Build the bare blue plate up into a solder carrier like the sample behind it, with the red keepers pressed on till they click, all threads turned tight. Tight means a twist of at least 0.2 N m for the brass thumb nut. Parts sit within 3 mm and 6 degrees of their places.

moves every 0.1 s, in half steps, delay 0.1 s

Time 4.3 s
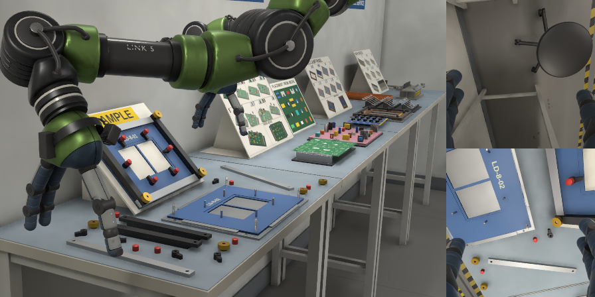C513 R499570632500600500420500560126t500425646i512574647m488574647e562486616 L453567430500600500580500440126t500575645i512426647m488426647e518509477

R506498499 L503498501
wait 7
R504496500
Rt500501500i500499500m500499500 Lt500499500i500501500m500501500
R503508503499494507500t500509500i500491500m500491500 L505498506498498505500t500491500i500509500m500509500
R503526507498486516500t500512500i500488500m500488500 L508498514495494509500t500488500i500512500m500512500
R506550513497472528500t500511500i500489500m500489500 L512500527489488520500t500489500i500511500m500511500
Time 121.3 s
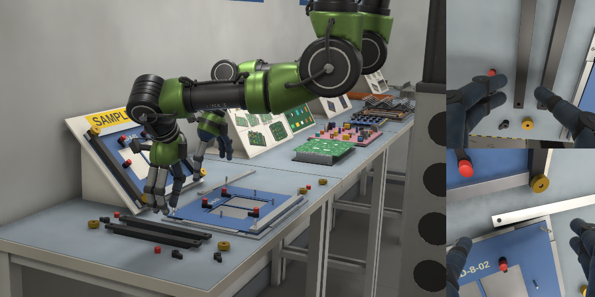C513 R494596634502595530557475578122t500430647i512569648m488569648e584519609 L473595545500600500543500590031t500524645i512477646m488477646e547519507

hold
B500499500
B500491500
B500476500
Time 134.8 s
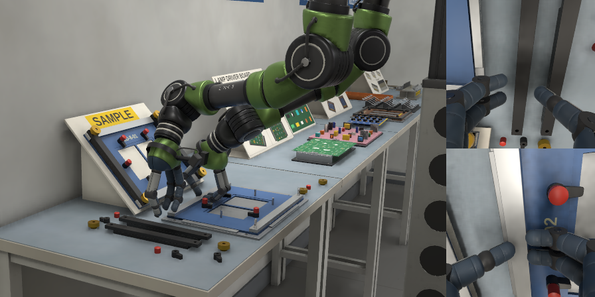C513 R489614614484599507588517456010t500486628i512514629m488514630e585518621 L469602562499600500453499412031t500524645i512477646m488477646e545519531

hold
hold
R502498499
hold
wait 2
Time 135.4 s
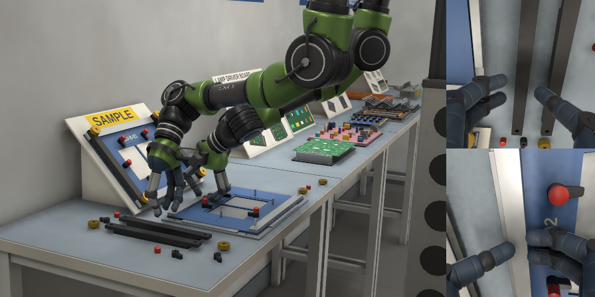C513 R489614614484598507588517456010t500486628i512514629m488513630e585518621 L469603562500600500453499412031t500524645i512477646m488477646e545519531

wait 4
Rt500514491i500490495m500489494
R503500501t500504498i500497499m500497499
R503502501t500499500i500501500m500501500
Rt500497500i500502500m500502500
Rt500496500i500504500m500504500
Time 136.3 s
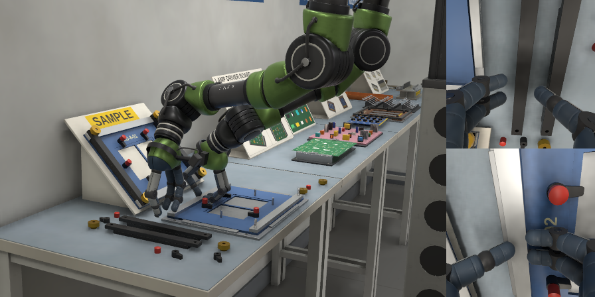C513 R489614614484598507588517456011t500486628i512514630m488514630e585518621 L470602562499600500453499412031t500524645i512477646m488477646e545519531

Rt500494501i500505500m500505500
Rt500493501i500506500m500506500
Rt500493502i500505501m500506501
Rt500496501i500505502m500505501
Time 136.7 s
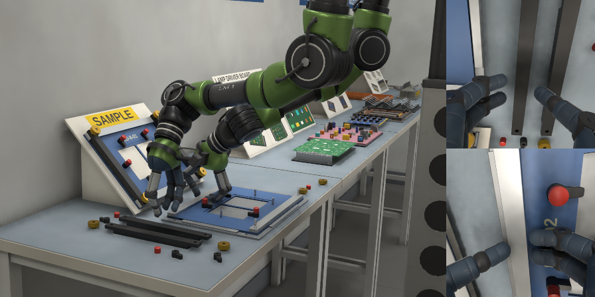C513 R489614614484599507588517456020t500480628i512518629m488518629e585518621 L470603562500600500453499412031t500524645i512477646m488477646e545519531

Rt500499501i500505502m500505502
R502500499t500501500
R502490499i500504502m500504502
R503476501i500504503
